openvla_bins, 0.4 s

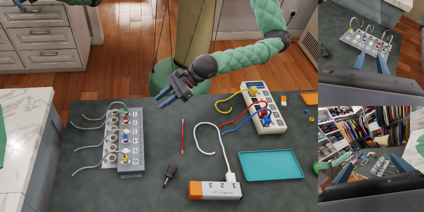R -439 -384 878, 68 63 -38, -74 59 -33, 110. L 6 -17 907, -76 59 28, -35 -73 59, 33. Camera 855, 1 -64 -77

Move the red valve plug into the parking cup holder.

128 128 128 128 128 128 255 91 166 142 127 131 126 77
